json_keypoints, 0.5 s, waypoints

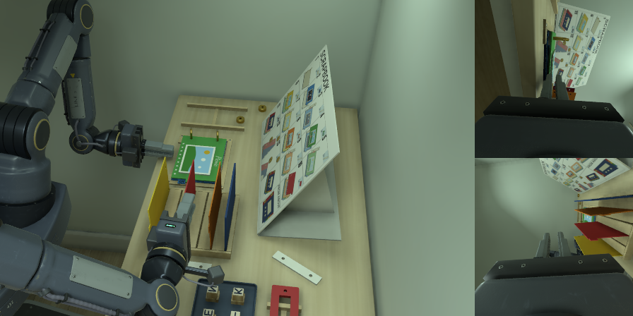R 494 112 216, -10 99 0, 0 0 -100, 15. L 302 444 25, 98 19 -7, 7 1 100, 7. Base. Camera 784 -551 966, -21 72 -66, 95 30 2
{"right": {"points": [506.3, -7.0, 215.5, 493.9, 112.3, 233.3, 493.8, 112.4, 197.9]}, "left": {"points": [184.6, 421.5, 34.1, 303.1, 444.3, 38.7, 301.1, 443.9, 12.0]}, "base": [0.0, 0.0, 0.000]}

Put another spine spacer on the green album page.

{"right": {"points": [501.2, -6.2, 216.5, 479.4, 112.6, 227.4, 485.5, 111.7, 192.6]}, "left": {"points": [191.8, 430.9, 92.7, 311.1, 455.9, 107.7, 307.2, 451.9, 56.2]}}
